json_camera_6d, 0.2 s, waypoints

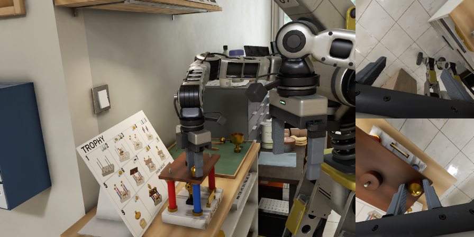R 48 143 895, 7 96 26, 46 20 -87, 33. L 210 73 579, 6 97 25, -18 -24 96, 110. Base. Camera 535, -6 -97 -25
{"right": {"position": [0.048, 0.143, 0.895], "rotation": [0.886, -0.177, 0.429, 0.459, 0.198, -0.866], "gripper": 0.033}, "left": {"position": [0.210, 0.073, 0.579], "rotation": [-0.982, 0.106, -0.154, -0.176, -0.238, 0.955], "gripper": 0.110}, "base": [0.000, 0.000, 0.000]}

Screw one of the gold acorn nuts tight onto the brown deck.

{"right": {"position": [0.048, 0.143, 0.895], "rotation": [0.566, -0.249, 0.786, 0.822, 0.094, -0.562], "gripper": 0.032}, "left": {"position": [0.210, 0.073, 0.579], "rotation": [-0.982, 0.106, -0.154, -0.176, -0.238, 0.955], "gripper": 0.110}, "base": [0.000, 0.000, 0.000]}
